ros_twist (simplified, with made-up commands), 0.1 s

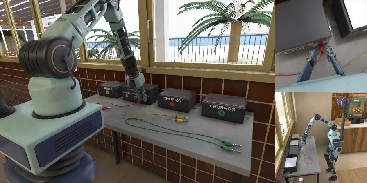R 640 66 859, 41 -4 -91, -8 -100 0, 28. Base. Camera -241 -444 1238, 81 50 -31, 51 -86 -6

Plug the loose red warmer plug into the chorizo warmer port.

twist: {linear: {x: -0.030, y: 0.002, z: 0.066}, angular: {x: -0.07, y: 0.05, z: -0.08}}
gripper: {position: 0.028}
cmd_vel: {linear: {x: 0.000, y: 0.000}, angular: {z: 0.00}}
